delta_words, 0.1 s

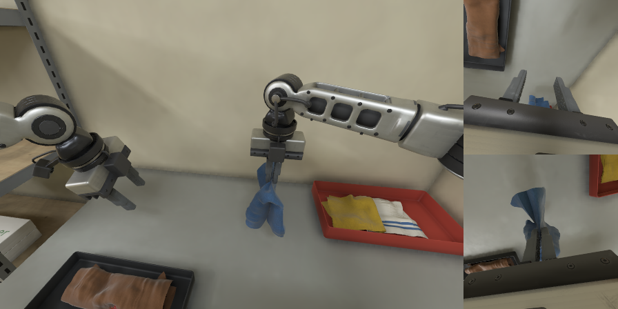R 99 305 387, 0 100 3, 99 0 -16, 5. L -217 301 327, 25 93 27, 4 -29 96, 50. Base. Head -6 32. Camera 513, 0 52 85, 100 0 0

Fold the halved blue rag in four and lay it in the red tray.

R right 0 close 1 B500500500
